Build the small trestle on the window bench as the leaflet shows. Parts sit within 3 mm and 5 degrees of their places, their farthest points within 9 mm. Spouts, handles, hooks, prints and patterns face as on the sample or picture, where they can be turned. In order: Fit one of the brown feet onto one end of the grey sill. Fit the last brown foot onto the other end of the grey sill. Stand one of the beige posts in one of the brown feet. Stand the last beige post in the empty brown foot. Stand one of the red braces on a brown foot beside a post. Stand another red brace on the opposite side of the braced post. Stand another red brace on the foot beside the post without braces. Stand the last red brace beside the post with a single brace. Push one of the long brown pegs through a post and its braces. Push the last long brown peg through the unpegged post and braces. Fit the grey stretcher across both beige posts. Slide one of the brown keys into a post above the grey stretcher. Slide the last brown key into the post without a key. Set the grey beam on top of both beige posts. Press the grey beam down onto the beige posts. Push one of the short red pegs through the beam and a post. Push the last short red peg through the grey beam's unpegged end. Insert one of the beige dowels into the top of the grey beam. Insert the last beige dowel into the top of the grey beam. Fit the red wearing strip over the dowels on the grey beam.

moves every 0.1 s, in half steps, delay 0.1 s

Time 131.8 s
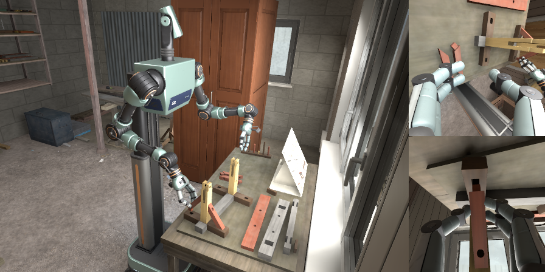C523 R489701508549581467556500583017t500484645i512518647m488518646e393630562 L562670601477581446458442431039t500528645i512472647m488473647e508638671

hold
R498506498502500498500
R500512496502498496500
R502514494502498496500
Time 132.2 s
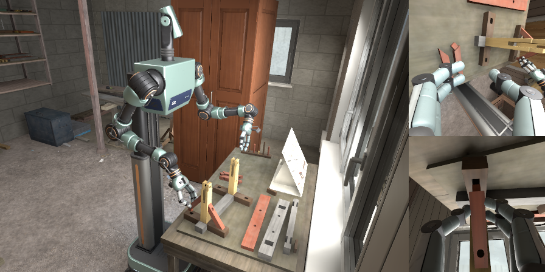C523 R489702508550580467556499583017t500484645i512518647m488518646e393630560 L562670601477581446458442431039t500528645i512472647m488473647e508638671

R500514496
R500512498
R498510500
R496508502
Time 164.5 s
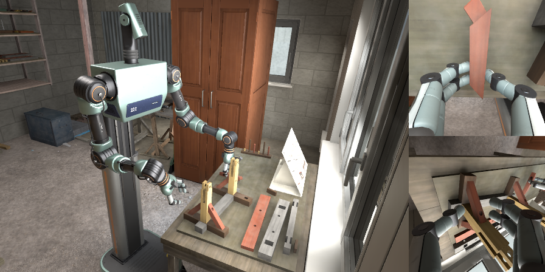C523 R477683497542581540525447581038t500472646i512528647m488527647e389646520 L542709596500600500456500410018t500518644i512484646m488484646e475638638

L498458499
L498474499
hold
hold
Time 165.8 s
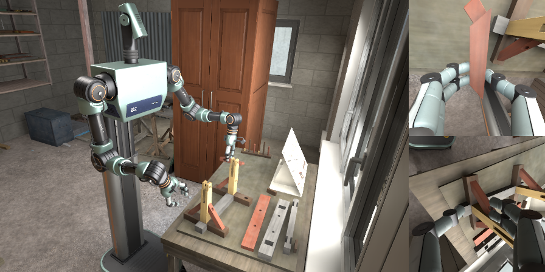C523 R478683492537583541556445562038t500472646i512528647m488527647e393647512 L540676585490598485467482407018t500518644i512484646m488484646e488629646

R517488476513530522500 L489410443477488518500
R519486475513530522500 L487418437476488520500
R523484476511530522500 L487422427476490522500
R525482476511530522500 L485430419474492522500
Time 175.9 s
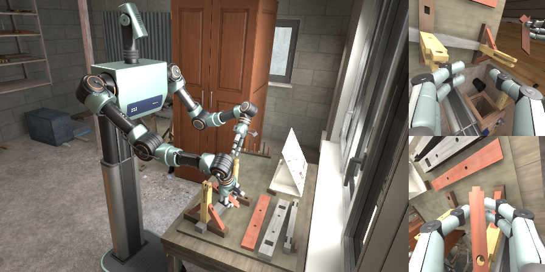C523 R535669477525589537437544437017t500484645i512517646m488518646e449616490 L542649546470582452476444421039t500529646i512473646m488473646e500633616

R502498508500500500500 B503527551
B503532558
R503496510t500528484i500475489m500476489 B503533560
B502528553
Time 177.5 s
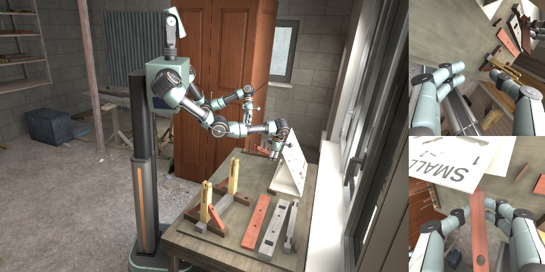C523 R601670579503590544475543413017t500484645i512517646m488518646e518617547 L574650643497582442518444419039t500529646i512473646m488473646e502633682

hold
hold
hold
hold
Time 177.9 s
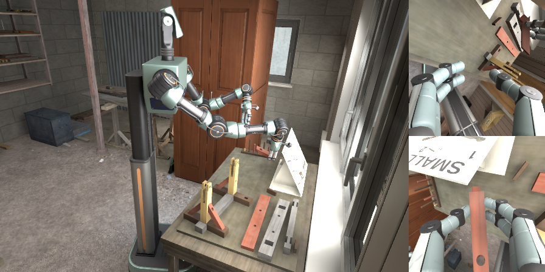C523 R599669576504589545475544414017t500484645i512517646m488518646e518616546 L572649641497582443517444419039t500529646i512473646m488473646e502633681

hold
hold
hold
hold
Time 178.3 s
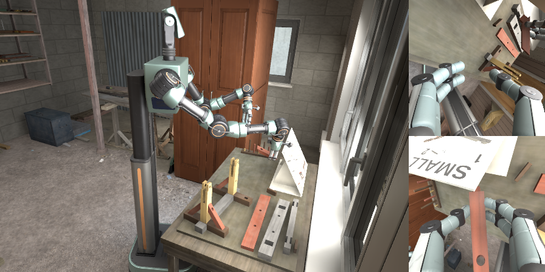C523 R600669577504589545475544414017t500484645i512517646m488518646e518616547 L573649642497582443517444419039t500529646i512473646m488473646e502633682

R482508482498502506500
R470522468494506513500
R454536451490508520500
R442544436488510526500
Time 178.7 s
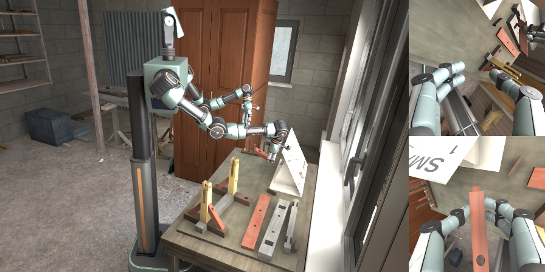C523 R595674571497591541468538413017t500484645i512517646m488518646e516619544 L573649642497582443517444419039t500529646i512473646m488473646e502633681

R436550430487512528500
R434550428486510527500
R432552429485510529500
R434550430485512529500
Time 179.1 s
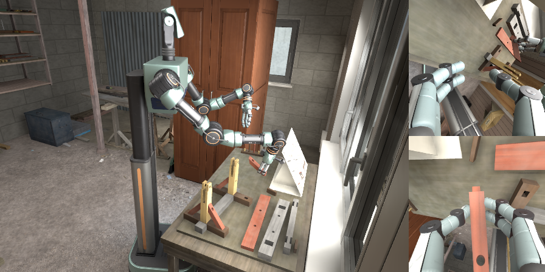C523 R581685556481593532455521413017t500484645i512517646m488518646e512624539 L573649641497582443517444419039t500529646i512473646m488473646e502633681

R434552428485512529500
R437550431487510529500
R445544446489508524500
R455536461491508516500t500528486
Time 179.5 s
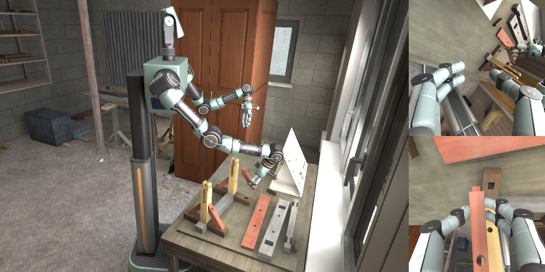C523 R568697541465590525446502416017t500484645i512517646m488518646e510625533 L573649641497582443517444419039t500529646i512473646m488473646e502633681

R460530486495504509500
R470524503
R483512507
hold
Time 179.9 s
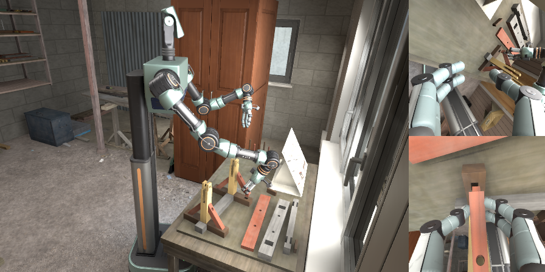C523 R561702540462589524444498417017t500484645i512517646m488518646e507628532 L573649641497582443517444419039t500529646i512473646m488473646e502633681

R499498502500500500500
hold
hold
hold
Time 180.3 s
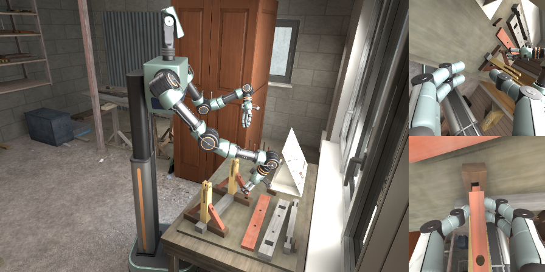C523 R562702540461589524444498417017t500484645i512517646m488518646e508627532 L573649641497582443517444419039t500529646i512473646m488473646e502633681

hold
R496504501
R495510503
R495512503
R495510503
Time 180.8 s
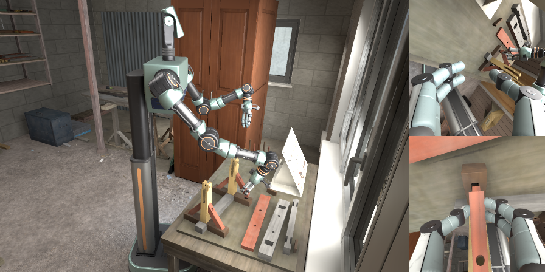C523 R561704541461589524444498417017t500484645i512517646m488518646e508627533 L573649641497582443517444419039t500529646i512473646m488473646e502633681

R498508501
R498508499
R499508498
R499506496
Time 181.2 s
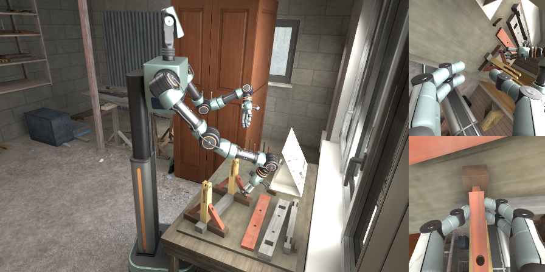C523 R561706541461589524444498417017t500484645i512517646m488518646e510626533 L573649641497582443517444419039t500529646i512473646m488473646e502633681

R499502496
R499502498
hold
hold
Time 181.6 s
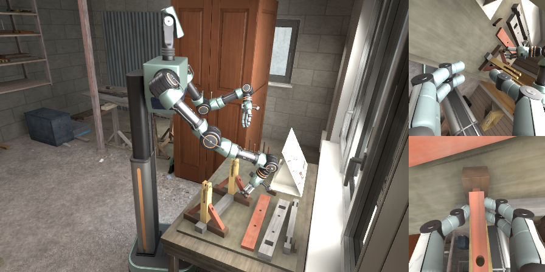C523 R562707541461589524444498417017t500484645i512517646m488517646e511625532 L573649642497582443517444419039t500529646i512473646m488473646e502633681

R496506499499500498500
R496512501
R493516502
R496516501499500498500
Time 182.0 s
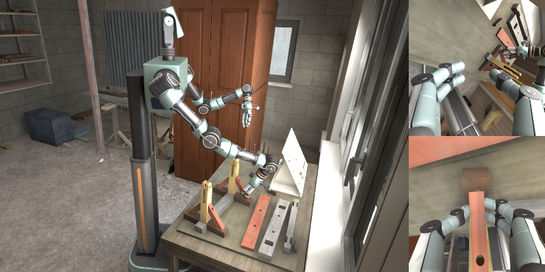C523 R561709541462589524444498417017t500484645i512517646m488517646e510625533 L573649641497582443517444419039t500529646i512473646m488473646e502633681

R498516499
R499514498
hold
hold
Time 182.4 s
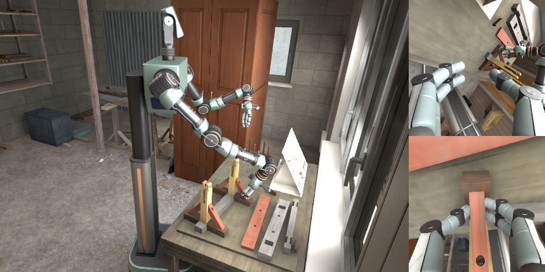C523 R562711541463590523444498417017t500484645i512517646m488518646e512623532 L573649642497582443517444419039t500529646i512473646m488473646e502633681

hold
hold
R496504499t500521490i500481492m500481492 L500506506502500492500
R496498499t500508497i500493498m500493498 L499516518505500485500t500495499i500503500m500503500
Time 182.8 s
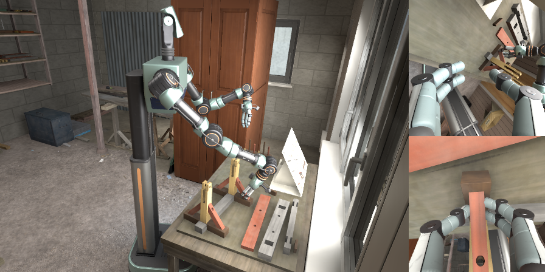C523 R562711541463590523444498417017t500484645i512517646m488518646e512623532 L573649642497582443517444419039t500529646i512473646m488473646e501633682

Rt500499500i500501500m500501500 L497526530506500475500t500498500i500502500m500502500
Rt500498500i500502500m500502500 L497532537506500466500t500494498i500504499m500504499
R494498500t500497500i500503500m500503500 L495536543509500463500t500501500i500500501m500500501
R496494499t500497500i500504500m500504500 L495538544509500463500i500499500
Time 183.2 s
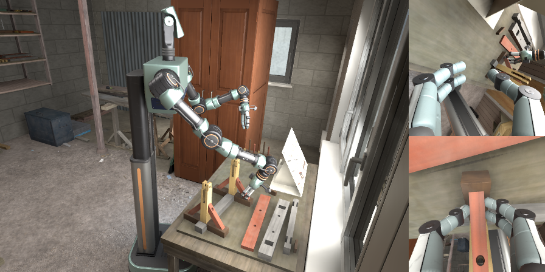C523 R562711541463590523444498417022t500481645i512520647m488520646e511624533 L574656649514583447506446416032t500524645i512475646m488475646e489634692

R502480494t500490500i500508500m500508500 L495538543509500463500
R511464491t500492500m500506500 L497538543507500462500
R514456490i500504500 L497540543507500462500
R514458490 L497540545509500463500m500500499
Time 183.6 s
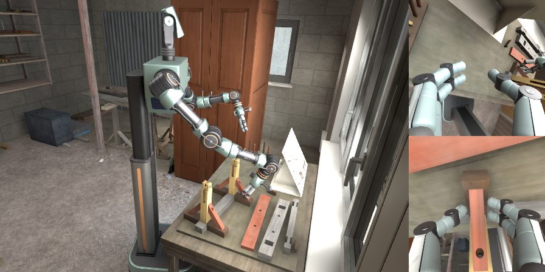C523 R564706540463590523444498417037t500473645i512527647m488526646e511624532 L574664659536580452491452413036t500527645i512474646m488474647e473630704

R506476494 L497538543509500463500
R501490496 L500540542508500461500
L499540544508500461500
L497538543509498463500
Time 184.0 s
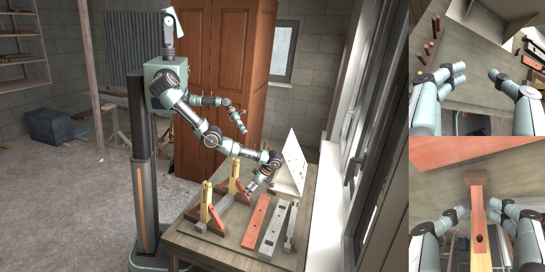C523 R565702539463590523444498417038t500472645i512527647m488527646e511624532 L574673668557570456478462410036t500527645i512474646m488474646e462625710

L498536539508498467500
L498532533507500469500
L499528529506500473500
L499522525505500478500
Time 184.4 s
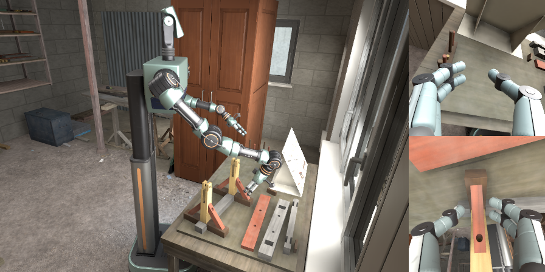C523 R565702539463590523444498417038t500472645i512527647m488527646e511624532 L575681677572556460470473408036t500527645i512474646m488474646e456626709

L498518520503500482500
L497516518505500483500
L497516516505500485500
L498514514504500487500
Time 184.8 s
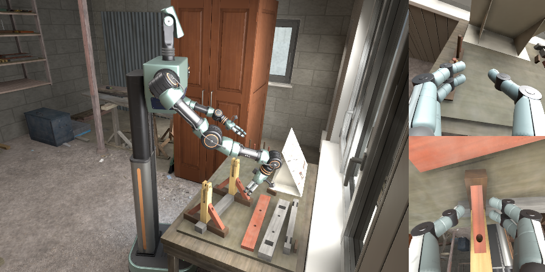C523 R565702539463590523444498417038t500472645i512527647m488527646e511624532 L575685681579547461467480408036t500527645i512474646m488474646e454627707

L500512515504500487500
L498512514504500487500
L498514514504500487500
L497514516504500487500
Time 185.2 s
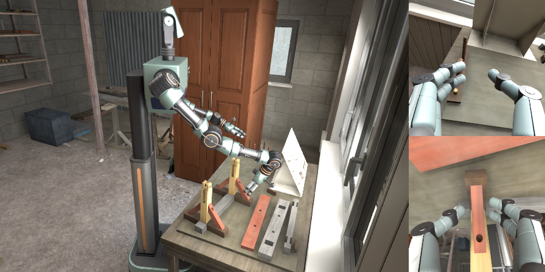C523 R565702539463590523444498417038t500472645i512527647m488527646e511624532 L575688685583540462465485407036t500527645i512474646m488474646e455629704

L497514516505500485500
L499516516505500483500
L500518521506500481500
L499520523504500480500
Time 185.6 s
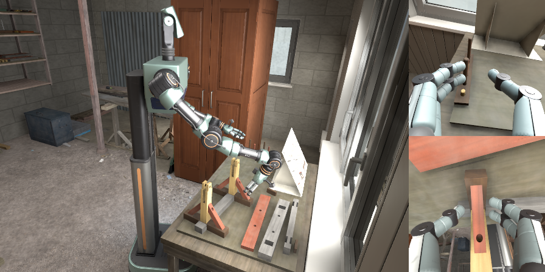C523 R565702539463590523444498417038t500472645i512527647m488527646e511624532 L575692689588532464464492407036t500527645i512474646m488474646e457632700

L500518521503500482500
L499516518505500483500
L497508510
hold
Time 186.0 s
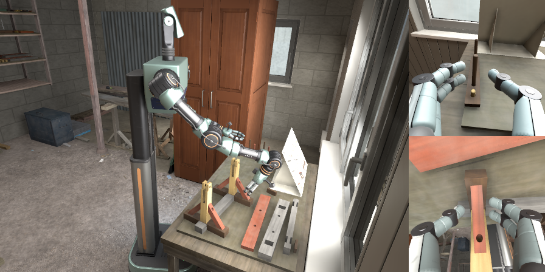C523 R565702539463590523444498417038t500472645i512527647m488527646e511624532 L575696693591521464464500407036t500527645i512474646m488474646e461635697

hold
hold
hold
L512502493
L529506486
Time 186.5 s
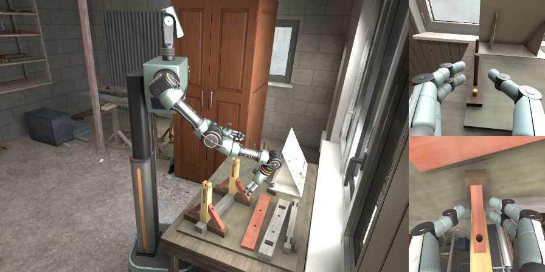C523 R565702539463590523444498417038t500472645i512527647m488527646e511624532 L576697693591521464463500407036t500527645i512474646m488474646e462635696

L539506483
L537506482500502500500
L532506485
R496498499 L526504489502500501500t500497500i500504500m500503500
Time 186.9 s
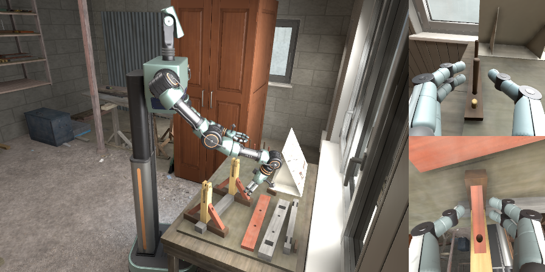C523 R566702539463590523444498417038t500472645i512527647m488527646e511624532 L585699690591521463463500407036t500527645i512474646m488474646e471638692

L524502489t500496500m500504500
L520502489i500504500m500504500
L511502493t500496500i500504500m500504500
L503498497t500496500i500504500m500504500
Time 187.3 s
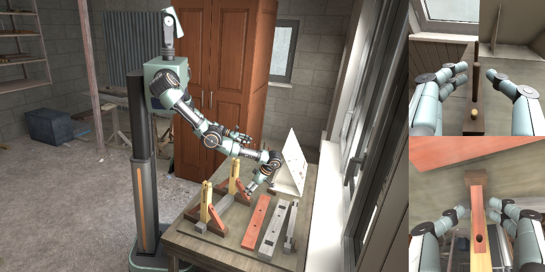C523 R565702539463590523444498417038t500472645i512527647m488527646e511624532 L589699688591521464463500407027t500522645i512478646m488478646e476638690

Lt500496500i500504500m500504500
Lt500496500i500504500m500504500
Lt500496500i500504500m500504500
Lt500496500i500504500m500504500
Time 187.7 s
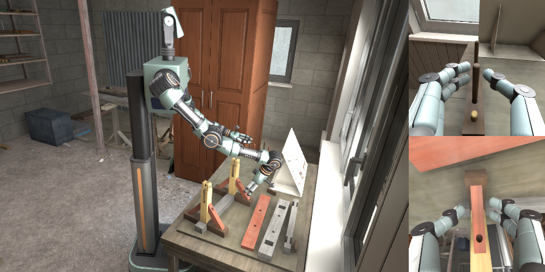C523 R565702539463590523444498417038t500472645i512527647m488527646e511624531 L589699688591521464463500407017t500517645i512483646m488483646e476638689

Lt500496500i500504500m500504500
Lt500496500i500504500m500504500
Lt500496500i500504500m500504500
Lt500496500i500504500m500504500
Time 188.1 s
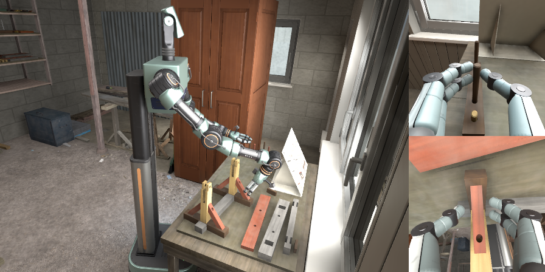C523 R565702539463590523444498417038t500472645i512527647m488527646e511624532 L589699688591521464463500407009t500513645i512487647m488487646e476638689

R497496497 L498494499t500501500i500501500m500499500
R494492477497498497500 L498478499t500496498i500503499m500503499
R489486455492496493500 L498460499t500492496i500506497m500506497
R482480430487496488500 L495448496501502498500t500489496i500507497m500508497
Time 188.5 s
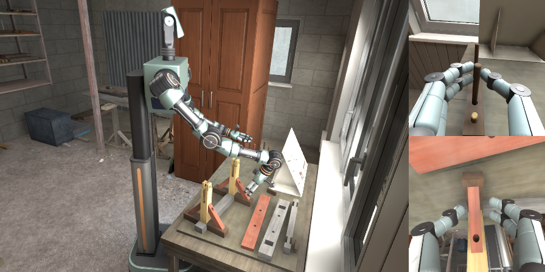C523 R565700534465591520445497416038t500472645i512527647m488527646e508627530 L589696688591522464463500407008t500513645i512488646m488488646e473638692

R479474410486494485500 L492450491503504497500t500490496i500507497
R478472399484492485500 L489466482511508493500
R480472396482492484500 L484482470516514490500i500507497
R480474400481492486500 L480490463519520487500
